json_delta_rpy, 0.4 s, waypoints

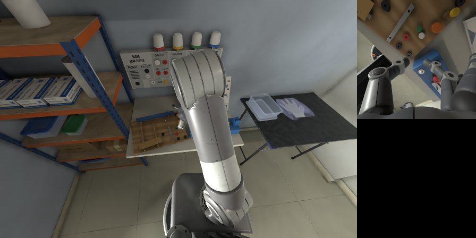R 525 121 972, 0 0 -100, 86 -51 0, 34, tips 0 -30 176, 30 125 156, 0 27 178, -30 123 159. Base. Camera 15 158 1683, 61 1 -79, 2 -100 0

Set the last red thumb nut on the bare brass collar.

{"arm": {"position": {"x": -4.7, "y": 27.8, "z": -23.3}, "rotation": {"roll": -0.2, "pitch": 0.1, "yaw": 35.3}, "thumb": {"thumb_x": 0.0, "thumb_y": 0.7, "thumb_z": 0.3}, "index": {"index_x": 0.0, "index_y": -0.9, "index_z": 0.4}, "middle": {"middle_x": 0.0, "middle_y": -0.5, "middle_z": -0.4}, "ring": {"ring_x": 0.0, "ring_y": 2.2, "ring_z": -1.8}}}
